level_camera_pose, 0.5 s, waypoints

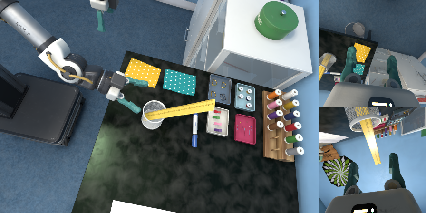R 14 490 218, 92 32 -21, 22 1 98, 72. L -112 478 487, 0 100 0, 20 0 98, 72. Camera 678, 14 92 36, 99 -15 0
R504623304592532479522501598072 L472619372500600500520500598072

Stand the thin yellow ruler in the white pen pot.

done
